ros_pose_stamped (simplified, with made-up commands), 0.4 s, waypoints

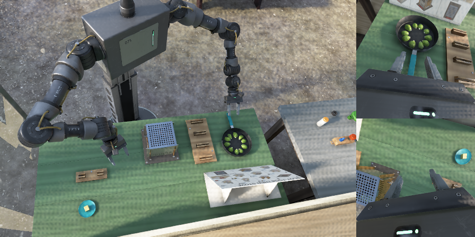R 426 -348 256, 42 0 -91, 0 -100 0, 70. L 577 416 110, 67 -39 -63, -50 -87 0, 50. Base. Camera 838 -496 1460, -30 38 -87, 65 75 11
right_pose: {position: {x: 0.4258, y: -0.3476, z: 0.2557}, orientation: {x: -0.977, y: 0.002, z: -0.215, w: 0.002}}
right_gripper: {position: 0.0702}
left_pose: {position: {x: 0.5765, y: 0.4162, z: 0.1104}, orientation: {x: 0.873, y: -0.235, z: 0.414, w: 0.110}}
left_gripper: {position: 0.0501}
base: {forward: 0.0000, left: 0.0000, turn_left: 0.000}

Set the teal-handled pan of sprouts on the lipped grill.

right_pose: {position: {x: 0.4260, y: -0.3476, z: 0.2554}, orientation: {x: -0.977, y: 0.002, z: -0.215, w: 0.002}}
left_pose: {position: {x: 0.6059, y: 0.3984, z: 0.0558}, orientation: {x: 0.873, y: -0.236, z: 0.413, w: 0.111}}
base: {forward: -0.0002, left: 0.0000, turn_left: 0.000}
